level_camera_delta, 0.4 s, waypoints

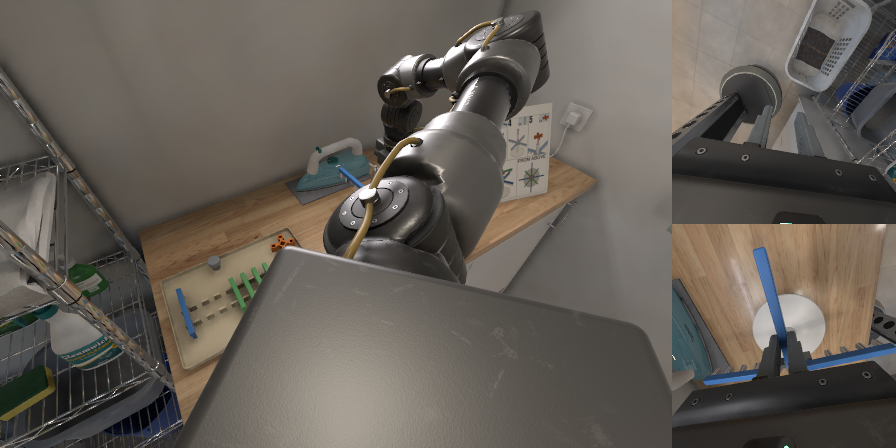R 152 545 686, 0 100 0, 54 0 -84, 11. L -362 601 -174, 0 100 0, -70 0 72, 32. Head -74 46. Camera 1626, 0 72 70, 100 0 0

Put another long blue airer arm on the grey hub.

R499510499500500500489 L500500500 E500500
